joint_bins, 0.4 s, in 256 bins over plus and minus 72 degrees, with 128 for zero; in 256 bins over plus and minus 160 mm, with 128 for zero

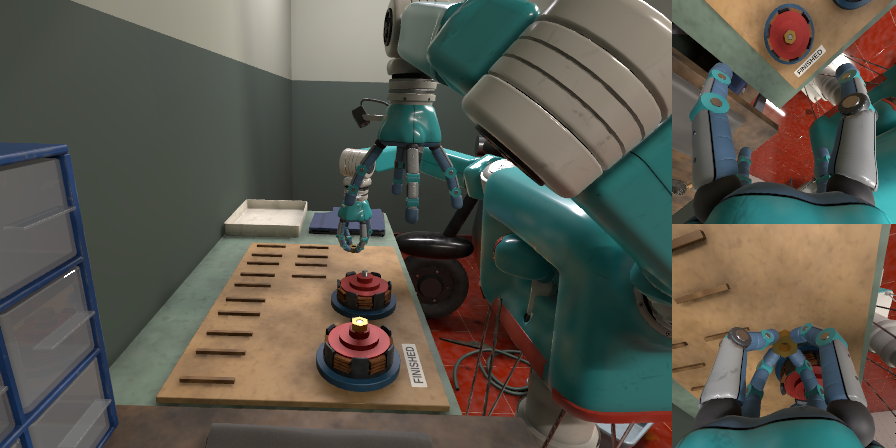R joints 72 80 -59 121 96 -91 -64, 405 -316 861, 0 -1 -100, -52 85 -1, 20, tips 0 -17 122, 18 0 122, 0 17 122, -16 0 122. L joints 122 52 -67 103 -54 103 -6, 352 103 1092, 0 0 -100, 0 -100 0, 126, tips 0 73 123, 73 0 123, 0 -73 123, -73 0 123. Torso joints 312. Base. Camera 435 631 1223, 2 -95 -31, -100 -3 2

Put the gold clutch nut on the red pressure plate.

138 118 128 131 133 122 115 11 128 128 128 128 128 128 128 128 128 128 128 128 128 128 128 128 128 128 128 255 128 128 128 128 128 128 128 128 128 128 128 128 128 128 128 128
